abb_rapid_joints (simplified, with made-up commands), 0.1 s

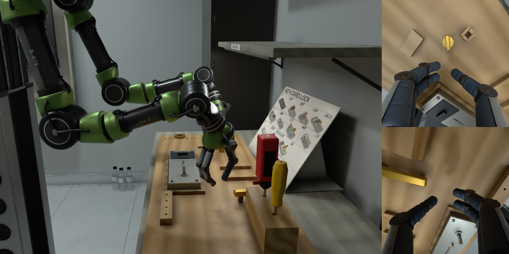R joints 8 6 103 21 -75 148, 555 -248 94, 0 0 -100, -91 -42 0, 28, tips 0 -23 145, 12 22 147, -12 22 146. L joints -4 16 90 28 -80 132, 592 137 84, -4 4 -100, 59 -80 -6, 18, tips 0 18 146, 12 -17 147, -12 -17 147. Torso joints 719. Base. Camera 439 -1056 465, 5 96 -27, 100 -5 0
T_ROB_R: MoveAbsJ [7.8,6.0,103.2,20.9,-74.9,148.1], v10, fine, tool0;
T_ROB_R: g_MoveTo 27.7;
T_ROB_R: Set_thumb [0.0,-23.0,145.4];
T_ROB_R: Set_index [11.5,21.8,146.6];
T_ROB_R: Set_middle [-11.5,21.9,146.5];
T_ROB_L: MoveAbsJ [-4.3,15.5,89.5,27.7,-80.4,132.1], v10, fine, tool0;
T_ROB_L: g_MoveTo 18.4;
T_ROB_L: Set_thumb [0.0,18.5,145.9];
T_ROB_L: Set_index [11.5,-17.1,146.9];
T_ROB_L: Set_middle [-11.5,-17.0,146.8];
Set_torso [718.6];
Set_base [0.0,0.0,0.0];

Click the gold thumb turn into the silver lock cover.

T_ROB_R: g_MoveTo 28.2;
T_ROB_R: Set_thumb [0.0,-22.9,145.6];
T_ROB_R: Set_index [11.5,22.7,146.7];
T_ROB_R: Set_middle [-11.5,22.3,146.6];
T_ROB_L: MoveAbsJ [-1.9,19.1,82.5,24.5,-73.5,137.6], v300, fine, tool0;
T_ROB_L: Set_thumb [0.0,18.4,145.9];
T_ROB_L: Set_index [11.5,-17.0,146.9];
T_ROB_L: Set_middle [-11.5,-16.7,146.4];
Set_base [0.0,0.1,0.0];
